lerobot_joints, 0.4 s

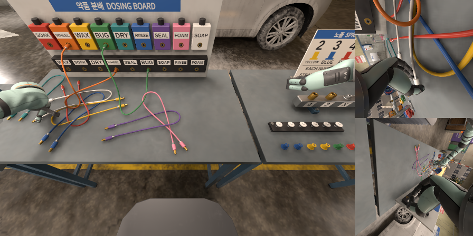R joints 22 71 20 116 127 -94 -65, 475 -347 1076, 80 -1 -60, -19 94 -27, 0, tips 15 31 90, 16 48 92, 5 37 63. L joints 60 83 -72 80 69 -75 50, 502 609 854, -36 57 -74, -93 -27 24, 26, tips 13 -18 104, 14 -58 95, 2 -55 108. Torso joints 217. Base. Head 0 45. Camera 154 0 1330, 59 0 -81, 0 -100 0
{"right_j1.pos": 22.2, "right_j2.pos": 70.8, "right_j3.pos": 19.8, "right_j4.pos": 115.8, "right_j5.pos": 126.8, "right_j6.pos": -93.6, "right_j7.pos": -65.0, "right_grip.pos": 0, "right_thumb_x.pos": 14.5, "right_thumb_y.pos": 31.5, "right_thumb_z.pos": 90.4, "right_index_x.pos": 15.6, "right_index_y.pos": 47.8, "right_index_z.pos": 91.9, "right_middle_x.pos": 5.3, "right_middle_y.pos": 36.9, "right_middle_z.pos": 62.6, "left_j1.pos": 60.0, "left_j2.pos": 83.4, "left_j3.pos": -72.1, "left_j4.pos": 80.4, "left_j5.pos": 69.3, "left_j6.pos": -74.5, "left_j7.pos": 50.1, "left_grip.pos": 32, "left_thumb_x.pos": 13.3, "left_thumb_y.pos": -18.1, "left_thumb_z.pos": 104.0, "left_index_x.pos": 14.3, "left_index_y.pos": -58.0, "left_index_z.pos": 95.2, "left_middle_x.pos": 2.4, "left_middle_y.pos": -54.7, "left_middle_z.pos": 108.3, "t1.pos": 216.9, "forward.pos": 0.0, "left.pos": 0.0, "turn_left.pos": 0.0, "pan.pos": 0.0, "tilt.pos": 45.0}

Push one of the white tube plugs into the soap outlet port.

{"right_j1.pos": 22.3, "right_j2.pos": 70.8, "right_j3.pos": 19.8, "right_j4.pos": 115.8, "right_j5.pos": 126.8, "right_j6.pos": -93.6, "right_j7.pos": -65.0, "right_grip.pos": 0, "right_thumb_x.pos": 14.5, "right_thumb_y.pos": 31.2, "right_thumb_z.pos": 90.4, "right_index_x.pos": 15.4, "right_index_y.pos": 48.1, "right_index_z.pos": 91.5, "right_middle_x.pos": 5.3, "right_middle_y.pos": 36.9, "right_middle_z.pos": 62.7, "left_j1.pos": 59.9, "left_j2.pos": 83.4, "left_j3.pos": -72.1, "left_j4.pos": 80.4, "left_j5.pos": 69.3, "left_j6.pos": -74.6, "left_j7.pos": 50.2, "left_grip.pos": 22, "left_thumb_x.pos": 12.3, "left_thumb_y.pos": -29.1, "left_thumb_z.pos": 105.0, "left_index_x.pos": 14.1, "left_index_y.pos": -58.1, "left_index_z.pos": 95.3, "left_middle_x.pos": 2.7, "left_middle_y.pos": -53.9, "left_middle_z.pos": 108.0, "t1.pos": 216.9, "forward.pos": 0.1, "left.pos": 0.1, "turn_left.pos": 0.0, "pan.pos": 0.0, "tilt.pos": 45.0}
